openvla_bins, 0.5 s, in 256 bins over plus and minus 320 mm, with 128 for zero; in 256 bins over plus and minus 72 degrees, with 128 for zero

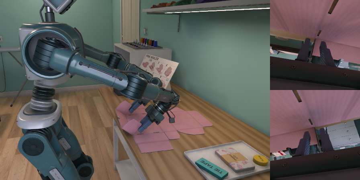R 24 181 1038, -70 71 7, 22 30 -93, 25. L -24 112 1255, -70 71 9, 20 31 -93, 25. Base. Camera 530, 1 -95 -31

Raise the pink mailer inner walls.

138 122 121 136 139 96 91 135 118 133 134 138 96 91 128 128 128
